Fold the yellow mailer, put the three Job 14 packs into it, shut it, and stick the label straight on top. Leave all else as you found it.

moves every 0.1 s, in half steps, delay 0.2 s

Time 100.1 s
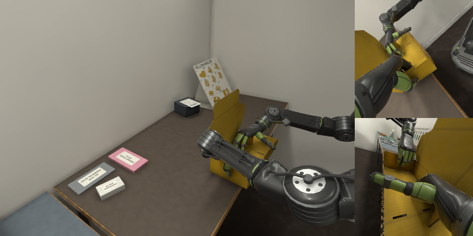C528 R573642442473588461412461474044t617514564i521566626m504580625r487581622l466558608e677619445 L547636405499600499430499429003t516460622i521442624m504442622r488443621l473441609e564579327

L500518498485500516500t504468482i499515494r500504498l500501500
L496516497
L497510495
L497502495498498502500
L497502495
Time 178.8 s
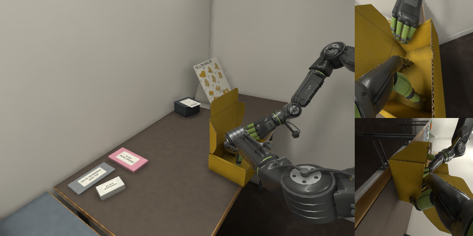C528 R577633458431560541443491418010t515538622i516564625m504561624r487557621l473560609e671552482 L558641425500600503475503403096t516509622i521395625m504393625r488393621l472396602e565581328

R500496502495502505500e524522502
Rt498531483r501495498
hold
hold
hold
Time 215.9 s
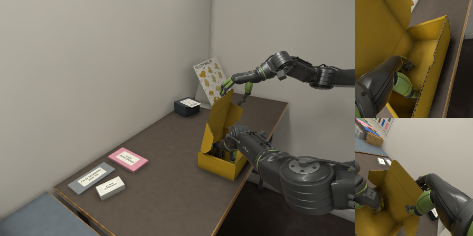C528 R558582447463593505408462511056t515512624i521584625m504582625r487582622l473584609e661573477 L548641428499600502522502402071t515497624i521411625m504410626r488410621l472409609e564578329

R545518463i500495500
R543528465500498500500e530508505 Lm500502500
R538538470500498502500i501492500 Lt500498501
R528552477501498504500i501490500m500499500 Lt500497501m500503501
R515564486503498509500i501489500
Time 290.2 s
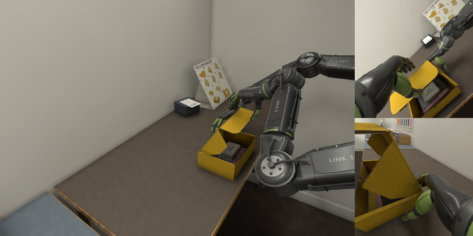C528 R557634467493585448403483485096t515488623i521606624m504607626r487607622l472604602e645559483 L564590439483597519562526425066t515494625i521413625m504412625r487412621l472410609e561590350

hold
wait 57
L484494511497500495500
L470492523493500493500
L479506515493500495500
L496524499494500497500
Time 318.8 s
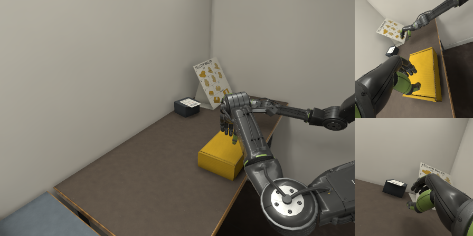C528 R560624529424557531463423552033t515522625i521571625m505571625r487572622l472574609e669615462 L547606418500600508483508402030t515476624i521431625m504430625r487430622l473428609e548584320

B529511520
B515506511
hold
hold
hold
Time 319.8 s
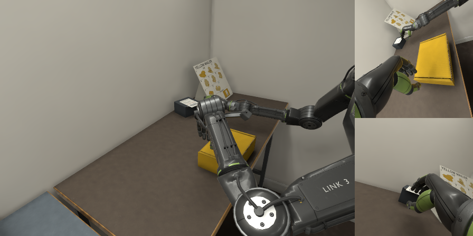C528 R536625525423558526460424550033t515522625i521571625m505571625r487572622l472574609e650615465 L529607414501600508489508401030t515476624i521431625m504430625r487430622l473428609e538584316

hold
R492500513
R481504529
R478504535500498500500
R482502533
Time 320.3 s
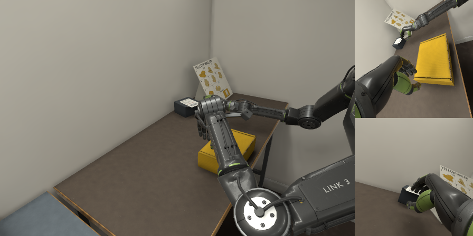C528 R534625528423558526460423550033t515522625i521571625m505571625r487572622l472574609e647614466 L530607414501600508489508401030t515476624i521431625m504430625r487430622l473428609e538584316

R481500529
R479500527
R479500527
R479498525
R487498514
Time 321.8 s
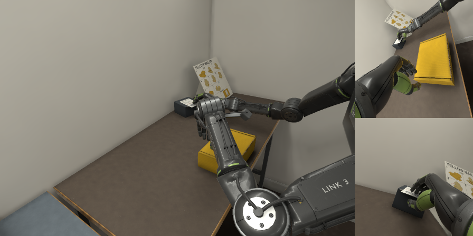C528 R526626539422558526460423550020t515530624i521565625m504565625r487568622l472566609e631606468 L530607414501600508489508401030t515476624i521431625m504430625r487430622l473428609e538584316

Ri500496500l500495500
Rt500504500i500496500l500495500
Rt500504500i500496500l501499500
Rt500504500i500496500
Rt500504500i500496500
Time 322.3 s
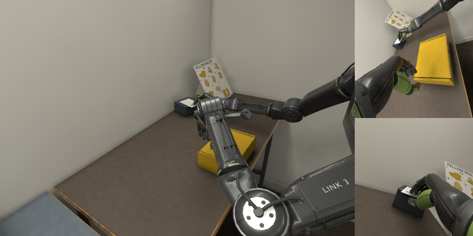C528 R527626539423558526460423550012t515535624i521559625m504566625r487568622l472561610e631606468 L530607414501600508489509401030t515476624i521431625m504430625r487430622l473428609e538584316

Rt500504500i500495500
Rt500504500i499500500
Rt500504500i500501500
Rt500501499i500497499r500499500
R500496498t500502499
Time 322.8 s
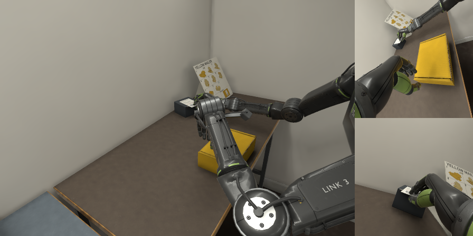C528 R527626539423558526460423550007t515539625i521557626m504566625r487568622l473561609e631606468 L530607414501600509489509401030t515476624i521431625m504430625r487430622l473428609e538584316

R500490498t500502499i500494499m500499500
R503484494t500503499i499496499
R505480495r500499499
R507474493t501503499
R510458490i500497499
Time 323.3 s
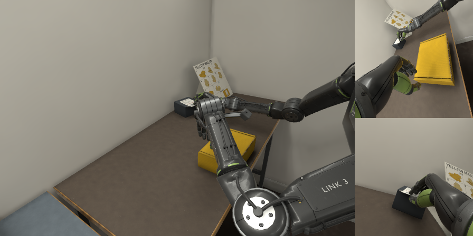C528 R526624539423558526459423550005t514541624i521555626m504565625r487567622l473561609e633606469 L530607414501600508489508401030t515476624i521431625m504430625r487430622l473428609e538584316

R512444488
R512438488t501501500
R510438488r500501500
R508438487
R508442487
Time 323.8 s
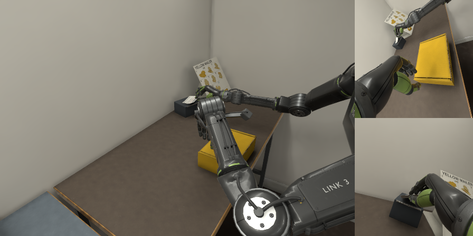C528 R529611536423558526459423550003t515542624i521553625m504565625r487566621l473561609e644602478 L530607414501600508489508401030t515476624i521431625m504430625r487430622l473428609e538584316

R508464491
hold
Rr500501500
hold
hold
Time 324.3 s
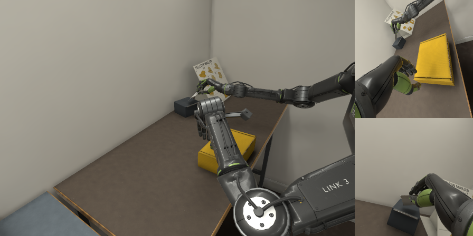C528 R530604535423558526459424550003t515542624i521553625m504565625r487568621l473561609e648597483 L530607414501600508489508401030t515476624i521431625m504430625r487430622l473428609e538584316

R501496496
R505492493
R511486486
R518484469500500502500t500501500
R520488443497498506500e535512496
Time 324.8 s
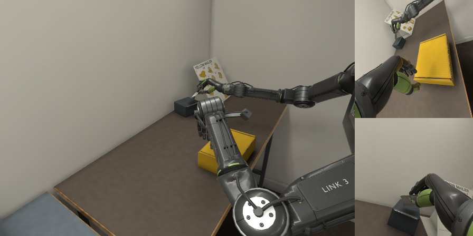C528 R531603534423558526459424550003t515542624i521553625m504565625r487568621l473561609e650597483 L530607414501600508489508401030t515476624i521431625m504430625r487430622l473428609e538584316

R523488427495498507500
R524490421495498507500
R524490423495496507500
R522492423495496507500
R522490423495498507500
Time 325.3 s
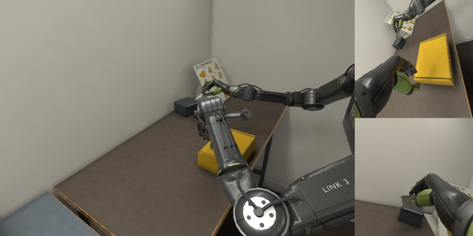C528 R537600515419554522463423552003t515542624i521553625m504565625r487568621l473561609e661602480 L530607414501600508489508401030t515476624i521431625m504430625r487430622l473428609e538584316

R522490421493498507500
R522490421493496507500
R524492423495496507500e521522473
R524494423495498507500e519524471
R522496423495498507500e516526466
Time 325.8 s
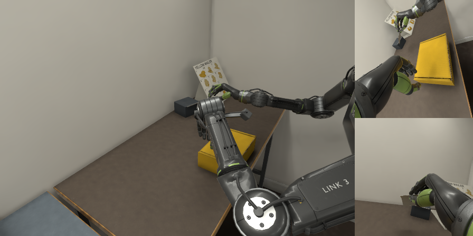C528 R543598494415550516466424556003t515542624i521553625m504565625r487568621l473561609e668609473 L530607414501600508489508401030t515476624i521431625m504430625r487430622l473428609e538584316

R522498423495496507500
R522500423495496507500
R522502423495496507500
R522504423495496507500
R524506423495498507500e516528444
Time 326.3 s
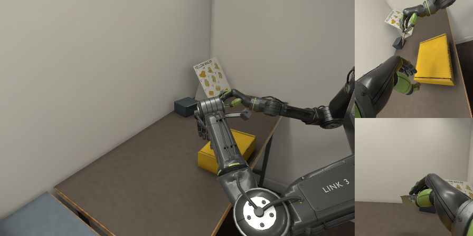C528 R549598472411545511470425559003t515542624i521553625m504565625r487568621l473561609e673617462 L530607414501600508489509401030t515476624i521431625m504430625r487430622l473428609e538584316

R524506423495498507500e518526442
R522504423495496507500e517524438
R522504421492496509500e520522432
R524506421492496509500
R524506423495496507500
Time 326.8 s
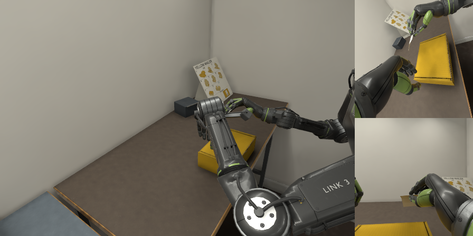C528 R555600451408539507473427563003t515542624i521553625m504565625r487568621l473561609e678624444 L530607414501600508489509401030t515476624i521431625m504430625r487430622l473428609e538584316

R520506434497498506500
R514504456
R509504469
R509504473
R508504479
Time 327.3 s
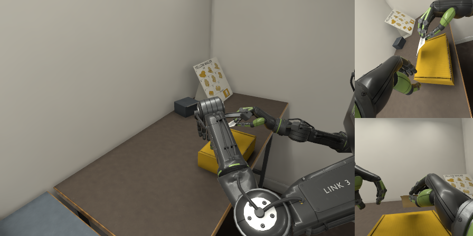C528 R560602435407536504476428565003t515542624i521553625m504565625r487568621l473561609e683626429 L530607414501600509489509401030t515476624i521431625m504430625r487430622l473428609e538584316

hold
hold
hold
hold
hold
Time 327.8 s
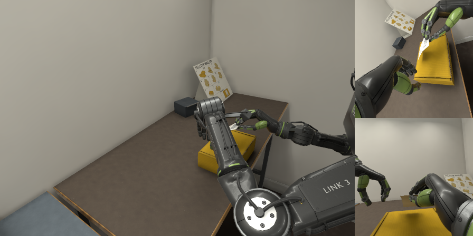C528 R560602433407536504475428565003t515542624i521553625m504565625r487568621l473561609e684626427 L530607414501600509489509401030t515476624i521431625m504430625r487430622l473428609e538584316

R504498501
hold
hold
hold
R500514498502502500500
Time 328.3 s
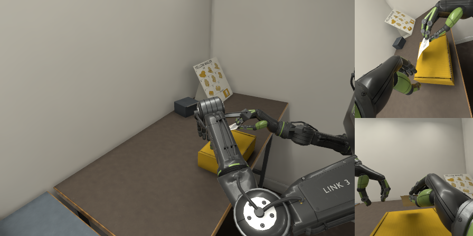C528 R561602433407536504475428565003t515542624i521553625m504565625r487568621l473561609e684626427 L530607414501600509489509401030t515476624i521431625m504430625r487430622l473428609e538584316

R499528496504504501500e502500488
R499532496504504501500e504500490
R501530494504502501500
R507530493502502500500
R512530492498502498500
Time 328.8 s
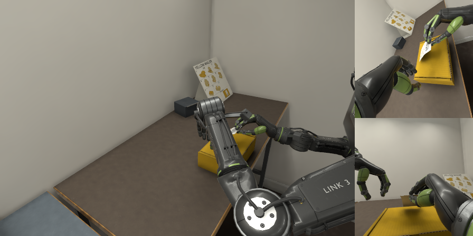C528 R560609433407535508477426563003t515542624i521553625m504565625r487568621l473561609e685626424 L530607414501600509489509401030t515476624i521431625m504430625r487430622l473428609e538584316

R514530492497500495500
R514530492
R512530492497500495500
R509528495495500493500
R507516497
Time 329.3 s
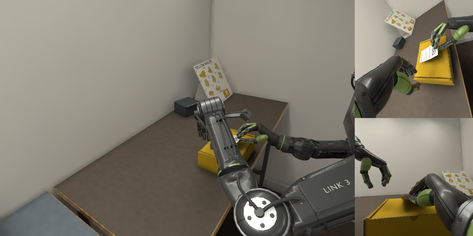C528 R563619430408539507475428565003t515542624i521553625m504565625r487568621l473561609e688625424 L530607414501600509489509401030t515476624i521431625m504430625r487430622l473428609e538584316

hold
hold
hold
L516506525491510503500
L527516552485522505500
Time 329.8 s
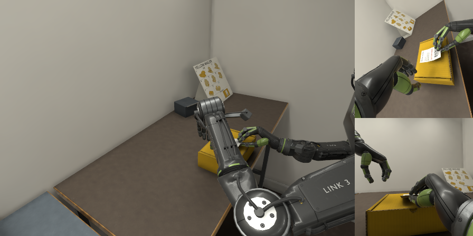C528 R563621430409540507474429566003t515542624i521553625m504565625r487568621l473561609e689625423 L530607414501600509489509401030t515476624i521431625m504430625r487430622l473428609e538584316

L532520562483526507500
L532520560481524507500
L532520558481524507500
L532520558483526507500
L532520558483526507500
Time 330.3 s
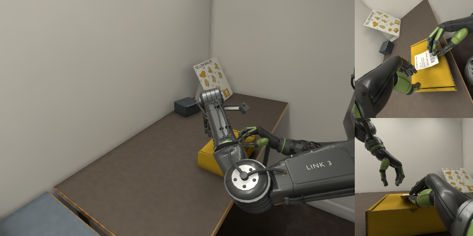C528 R563621430409540507474429566003t515542624i521553625m504565625r487568621l473561609e689625423 L538612429496600492468491406030t515476624i521431625m504430625r487430622l473428609e538581339

L529520554483522505500
L519524532491514505500
Ri500498499m500499500 L506530509
Ri500498500 L500534498
L501532496
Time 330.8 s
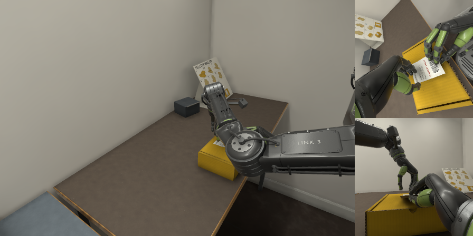C528 R564621431409540507474429566003t516541624i521553625m504565625r487568621l473561609e689625423 L543620440490598481453479414030t515476624i521431625m504430625r487430622l473428609e543579356

L503520496
Rt500502499i500498499 Li501497501
Li501495501
Li501494502m500497502
Li501493502
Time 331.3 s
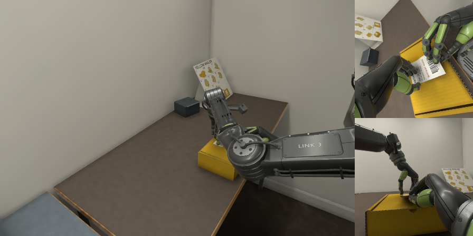C528 R564620430409540507474429566003t515541624i521553625m504564625r487568621l473561609e689625423 L543622440490598483453480414027t515476624i521435624m504433624r487430622l473428609e544580355

Li501492502
Lm500496502
Rt500501500i500499500 L499512494i501491502
R500494498t500499500i500501500m500501500r500501500l500501500 Li501490502m499496502
R500492498t500496500i500503500m500504500r500504500l500504500 Li501490502m499496502
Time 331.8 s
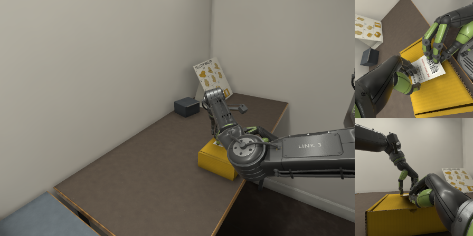C528 R564620430409540507474429566003t514541624i521553625m504564625r487568621l473561609e689625423 L543622440490598483453481414028t515476624i521434625m504432625r487430622l473428609e544580355

R500492500t501494500i500506500m500505500r500505500l500505500 Li501489502m499495502
R500492498t501495500i500505500m500501500r500501500l500503500
R502492498m500496500r500496500 Li501488502
R503492496t502498500m500493500r500492500 L501512494m499495503
R507492493t503499500m500495500r500491500 Li501487502
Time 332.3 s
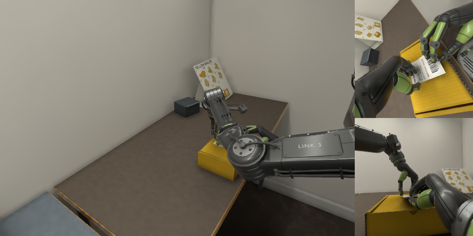C528 R563619431409540507474429566012t513536624i521558625m504567625r487571621l473565609e688625423 L543622440490598483453480414028t515476624i521434625m504432625r487430622l473428609e544580355

R538492470r500494500 Li501487502m500495503
R571490445t504500500 Lm500494502
R573490444t506500500 Li500488502m500494502
R549496466t502497500i500504500 L499514494
R521500485t499497500 Li500491501m500497501
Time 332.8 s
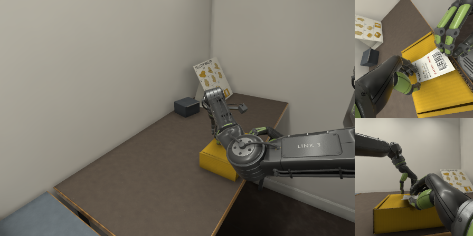C528 R576618421409540507474429566011t516535624i521558625m504562625r487562621l473565609e698620421 L544622440490598484453481414032t515476624i521429626m504429626r487430622l473428609e544580355

Rr500501500 Lm500498500
R498500500m500501500 Li500492501
Rl499500500 Li500492501m500498500
Li500492501m500499500
Li500493501
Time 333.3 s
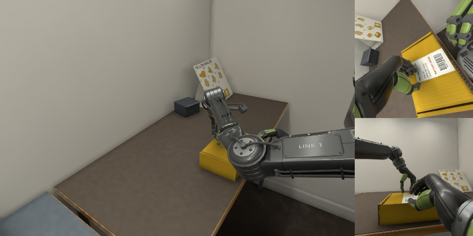C528 R577618420409540507474429566016t515532624i521562625m504563625r487563621l472565609e701619421 L544622440490598483453481414032t515476624i521429626m504429626r487430622l473428609e544580355

R496500501
Lm501500500
Li500493501m500501500
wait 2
R508484526t500487500i500513500m500512500r500512500l500512500 L497492495i500494502
R515470553500500498500t500475500i500525500m500521500r500522501l499523500 L501476494
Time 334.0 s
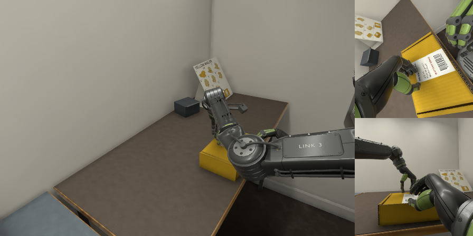C528 R577618420409540507474429566016t515532624i521562625m504563625r487563621l472565609e700619421 L544622440490598483453481414031t515476624i521430625m504430626r487430622l473428609e544580355

R519468566t500469500i500530500m500527501r500530500l500528498 L522476492505500497500i500499501m500501500
R519472566t500478500m500521500 L544488483509502494500i500505499
R517478566502502498500m500513500 L553496477512504492500i500506498e494524462
R515482568l500503499 L553496477514504492500e495524460
R510486569 L551498478514504492500i500502499
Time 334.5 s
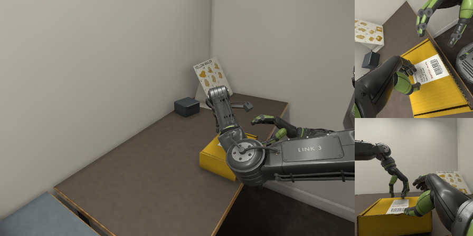C528 R581611438409541507473429565078t515500624i521594625m504592625r487594621l472594607e706615431 L551619437493599488451487414031t515475624i521428626m504431626r487430622l473428609e542583350

R510490573500502498500 L551498478514504490500i500501500
R510490573 L551500478514504490500
R510490571502500498500 L546502480512504492500
R510490571e509466554 L531510487507504495500
R508490570500502498500 L514518492
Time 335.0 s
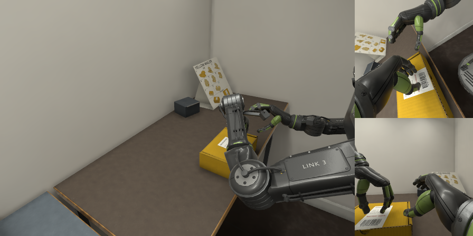C528 R583608458410543507472429565080t515499624i521594625m504594625r487595621l472596607e709609445 L564619432500600501448501415030t515476624i521431625m504431626r487430622l473428609e543590340

R508492572501502496500 L503524496
R510492573 L501522496
R510490571502502498500e507470532 L498512498
R508490568e503472531 L494504501
R508490572 L491504505
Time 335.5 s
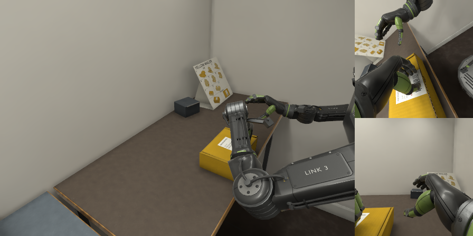C528 R586606478411544508471429564080t515499624i521594625m504594625r487595621l472596607e711600457 L566624432501600502447502415030t516475624i521431625m504431626r487430622l473428609e545593339

R509492566500502498500 L489504506t498500500
R505494541 L487504506
L487504506t496501500m500499500
L487504506
L487504506t495501500
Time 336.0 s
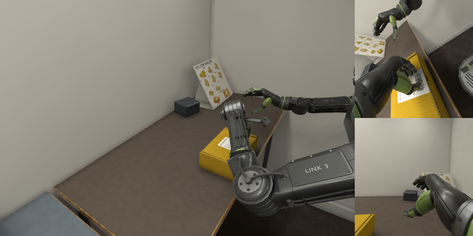C528 R587605492411545509470430565080t515499624i521594625m504594625r487595621l472596607e712596461 L564624434501600502447502415029t517475624i521431625m504431625r487430622l473428609e545592340

L489504504
L489504504t495501500
L487504506
L487504506t495502500
hold
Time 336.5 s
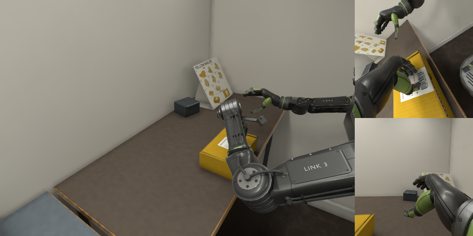C528 R587605491411545509471429564080t515499624i521594625m504594625r487595621l472596607e712596461 L561623436502600502447502415029t515475624i521431625m504431625r487430622l473428609e545591342

hold
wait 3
R499498496 Lt496503501
hold
hold
hold
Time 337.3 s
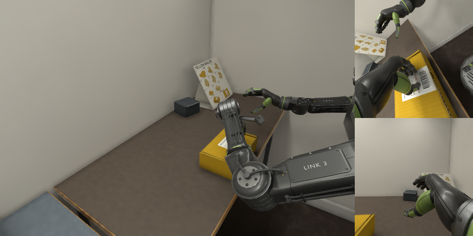C528 R587605491411545509471429565080t515499624i521594625m504594625r487595621l472596607e712596461 L561623436501600502447502415029t515475625i521431625m504430625r487430622l473428609e545591342

hold
L487508502t497503500
L479510506
L474510510t496504500
L472510511
L470510511
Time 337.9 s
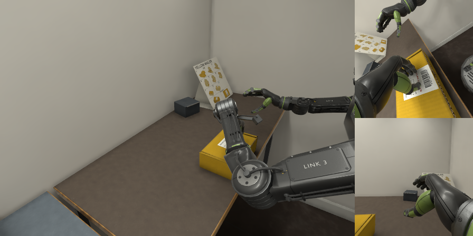C528 R587605491411545509471429564080t515499624i521594625m504594625r487595621l472596607e712596461 L557623438502600502447502415030t517475624i521431625m504430625r487430622l473428609e545590344

L470510511t494503500
L472510511
L472508511t493503500
L479492506m500501500
L494476497
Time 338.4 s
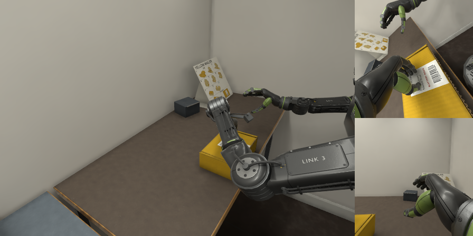C528 R587605491411545509471429564080t515499624i521594625m504594625r487595621l472596607e712596461 L551623441502600502447502415031t514476624i521431625m504430625r487430622l473428609e545588348

L528474479t499500500
L556486459t504498500m500499500
L566496449m500499500
L561498452t504498500
L540508468
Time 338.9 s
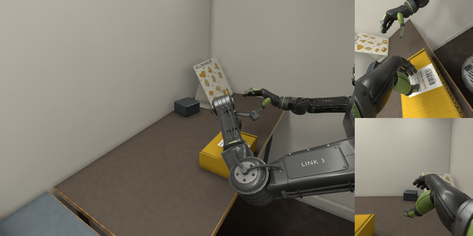C528 R587605491411545509470429564080t515499624i521594625m504594625r487595621l472596607e712596461 L562620433501600502447502415031t514477624i521431625m504430625r487430622l473428609e544590341

L516518489
L503522496
L503520496
L501512496
L501504496
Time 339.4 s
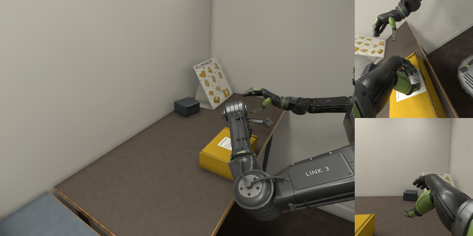C528 R587605491411545509470430565080t515499624i521594625m504594625r487595621l472596607e712596461 L565624431501600502447503415031t515476624i521431625m504430625r487430622l473428609e545594337

L501484496
L500464498e487480504
L500466500
hold
hold
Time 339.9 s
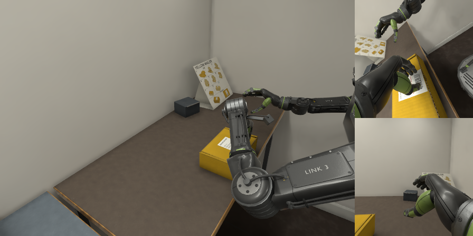C528 R587605491411545509470430565080t515499624i521594625m504594625r487595621l472596607e712596461 L565619431501600502447502415030t515476624i521431625m504430625r487430622l473428609e543591338

hold
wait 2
L479470482502488498500t500512500i500488500m500488500r500488500l500488500
L455442466504476499500t500524500i500476500m500480501r500476500l500480499
L443438455506472499500t500523500i500477500m500480500l500480498
L442450451504472499500m500485500r500486500
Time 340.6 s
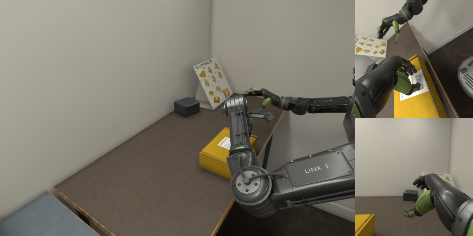C528 R587605491411545509470430565080t515499624i521594625m504594625r487595621l472596607e712596461 L562614429502600503452504412041t515481625i521425626m504425625r487424622l472422610e541589334

L440458447504472499500l500495498
L437462444504472499500l500497499
L435468442504474499500
L433472440504474499500
L433474440504472499500
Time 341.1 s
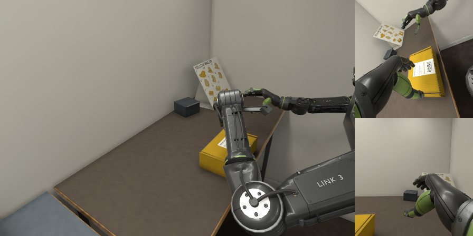C528 R587605491411545509470430565080t515499624i521594625m504594625r487595621l472596607e712596461 L545602415501600509477509403080t515501624i521406626m504406626r487405622l473406607e538584316

L433474440504472499500
L433472440504474499500
L439474445504476499500
L463484465502484500500
L488494488
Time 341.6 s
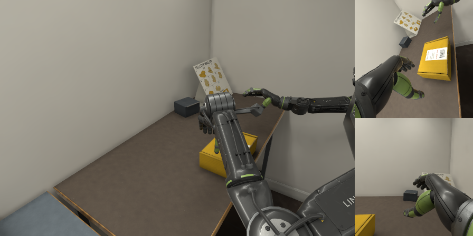C528 R587605491411545509470430564080t515499624i521594625m504594625r487595621l472596607e712596461 L527595399500599513503513401080t515501624i521406626m504406626r487405622l472404607e540580300

hold
hold
L502500498
hold
hold
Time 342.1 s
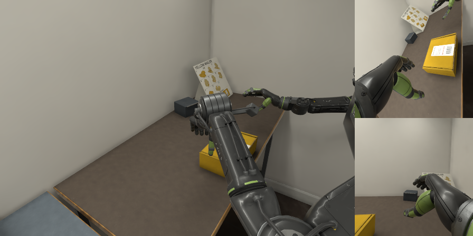C528 R587605491411545509470430565080t515499624i521594625m504594625r487595621l472596607e712596461 L523594396499599514507514401080t515501624i521406626m504406626r487405622l472404607e540580298

hold
hold
hold
hold
hold
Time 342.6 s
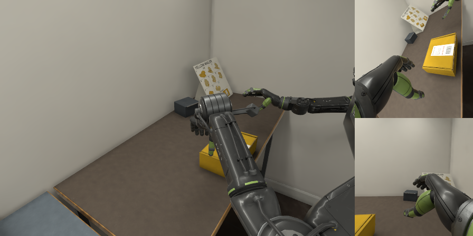C528 R587605491411545509470430564080t515499624i521594625m504594625r487595621l472596607e712596461 L524594396499599514507514401080t515501624i521406626m504406626r487405622l472404607e540580298

hold
hold
